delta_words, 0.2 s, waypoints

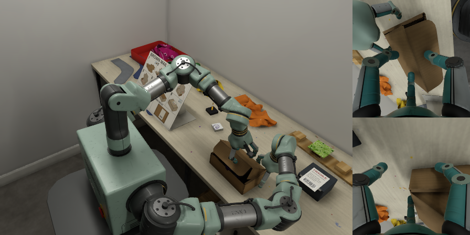R 429 931 757, 3 98 21, -100 1 9, 110, tips 0 -64 147, 55 31 147, -55 30 147. L 300 829 777, 24 97 10, -69 24 -68, 62, tips 0 40 147, 33 -19 146, -33 -19 146. Base. Camera 984, 2 63 77, 100 -3 0

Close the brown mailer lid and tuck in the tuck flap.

R right 1 away 1 tipaway 0 open 1t500500500i500500500m500501500 L right 8 down 10 away 6 tipaway 1 tipright 1 close 1t500498500i500500499m500500500 B500500500
